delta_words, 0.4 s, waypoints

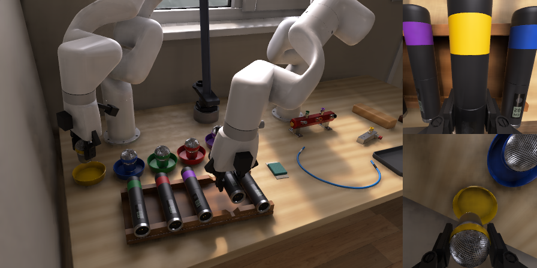R -301 478 700, -11 99 5, 76 12 -64, 46. L 86 494 597, -7 99 8, 96 5 28, 34. Camera 585, 2 52 85, 100 -4 0

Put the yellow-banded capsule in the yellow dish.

R right 2 down 41 away 2 tipaway 0 close 9 L left 2 down 37 tipaway 0 close 34
